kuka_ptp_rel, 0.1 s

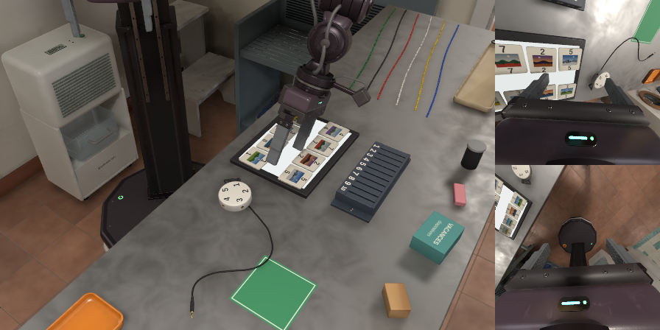R joints 145 18 -114 116 -61 44 -172, 374 -30 268, 0 0 -100, 0 -100 0, 110. L joints 68 66 -73 101 -66 1 -10, 515 253 66, 22 -35 -91, 69 -60 40, 110. Torso joints 744. Camera 1152 71 632, -73 12 -68, 17 99 0

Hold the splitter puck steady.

R: PTP_REL {A1 0.16, A2 -0.01, A3 0.06, A4 -0.09, A5 -0.09, A6 0.22, A7 -0.07}
L: PTP_REL {A1 3.86, A2 -2.85, A3 -3.87, A4 0.49, A5 0.21, A6 -2.35, A7 -4.83}
SET_torso({t1 -1.4})
